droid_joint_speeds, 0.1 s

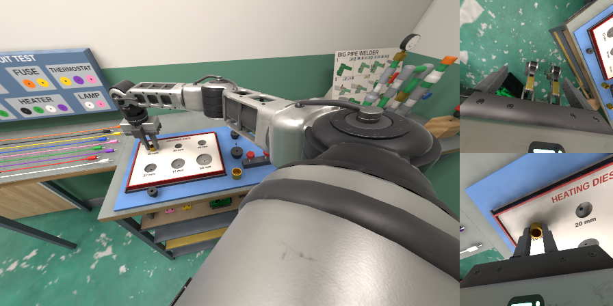R joints 77 26 -79 52 -102 87 -104, 587 -232 807, 0 0 -100, -77 -64 0, 22. L joints 115 40 -86 111 116 -102 74, 360 136 1057, 0 0 -100, 0 -100 0, 110. Torso joints 340. Base. Head -53 46. Camera 88 -65 1215, 42 -56 -72, -80 -60 0

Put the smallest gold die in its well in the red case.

[0.01, -0.03, -0.01, -0.04, 0.00, 0.02, -0.01, 0.60, 0.00, 0.01, 0.00, 0.00, 0.00, 0.00, -0.01, 0.00, 0.000, 0.000, 0.000, 0.00, 0.00, 0.00]
